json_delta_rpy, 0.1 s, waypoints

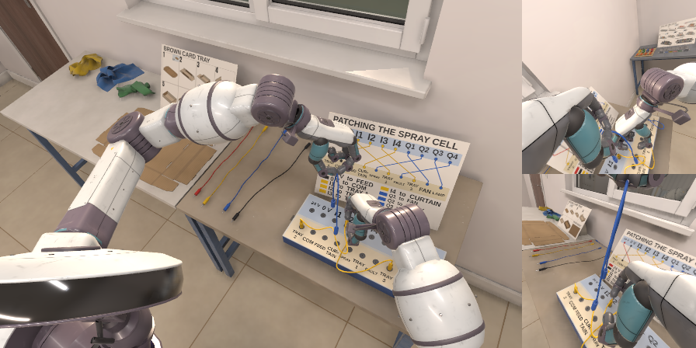R 644 -134 187, -16 26 -95, 87 49 -1, 20, tips 24 30 133, 25 86 135, 9 54 93. L 660 -85 388, -16 -18 -97, -75 67 0, 0, tips 24 -48 134, 28 -65 136, 9 -55 85. Base. Camera 165 -299 1084, 46 43 -78, 54 -83 -14

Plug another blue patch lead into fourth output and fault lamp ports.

{"right": {"position": {"x": -5.5, "y": 8.2, "z": -1.0}, "rotation": {"roll": 0.1, "pitch": 0.3, "yaw": 0.0}, "thumb": {"thumb_x": 0.0, "thumb_y": 0.8, "thumb_z": -0.6}, "index": {"index_x": 0.0, "index_y": -0.6, "index_z": 0.1}, "middle": {"middle_x": 0.0, "middle_y": 0.0, "middle_z": 0.1}}, "left": {"position": {"x": 0.1, "y": 0.1, "z": -0.7}, "rotation": {"roll": 0.2, "pitch": -0.5, "yaw": 0.1}, "thumb": {"thumb_x": 0.4, "thumb_y": -3.3, "thumb_z": -1.5}, "index": {"index_x": 0.9, "index_y": 3.6, "index_z": -2.4}, "middle": {"middle_x": 0.0, "middle_y": -0.1, "middle_z": -0.3}}, "base": {"forward": -0.7, "left": -0.2, "turn_left": 0.0}}
